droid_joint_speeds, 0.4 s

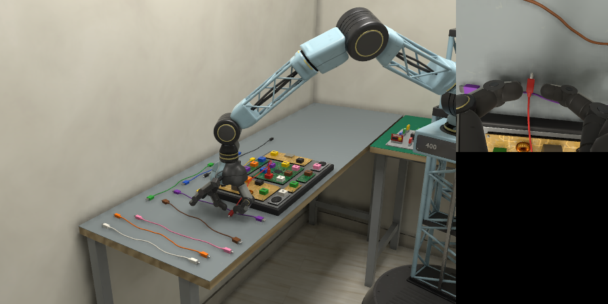R joints 19 57 -23 79 26 49 22, 733 -428 22, 1 0 -100, 32 -95 0, 23, tips 0 -25 158, 30 124 157, 0 22 160, -30 125 157. Torso joints 497. Base. Camera 1614 588 739, -61 -71 -36, -75 66 -3

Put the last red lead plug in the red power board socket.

[0.00, 0.04, -0.01, 0.02, 0.05, -0.05, 0.10, 0.85, 0.000, 0.000, 0.000, 0.000, 0.000, 0.000, 0.000, 0.000, 0.000, 0.000, 0.000, 0.000, 0.000, 0.000, 0.000, 0.000]
